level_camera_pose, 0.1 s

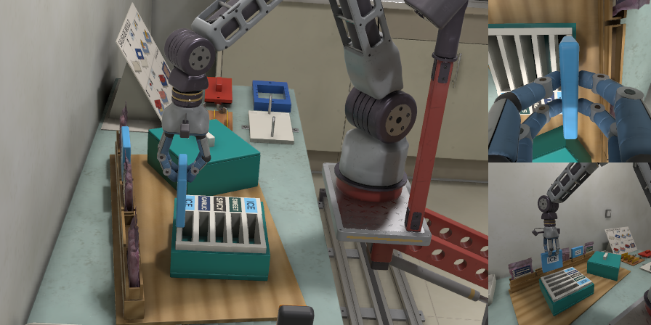R -71 732 1475, -1 100 -1, -100 -1 -6, 12, tips 19 -14 146, 18 14 146, -18 14 146, -18 -14 146. Base. Camera 946, 3 43 90, 100 -7 0
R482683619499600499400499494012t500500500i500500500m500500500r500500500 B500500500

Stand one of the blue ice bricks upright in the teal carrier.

R486687619500600500400500495000t500521489i500469483m500470484r500529484
